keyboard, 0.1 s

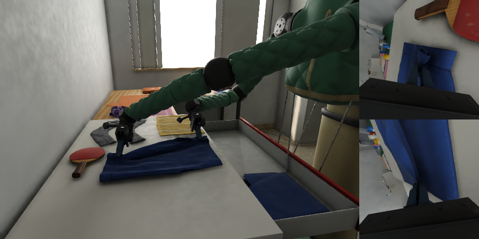R 92 428 989, 13 58 -81, -9 82 57, 4. L -266 427 817, -6 57 -82, -9 82 57, 8. Base. Camera 1285, -1 32 95, 100 2 0

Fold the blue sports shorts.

R> x2 L> f1 x3
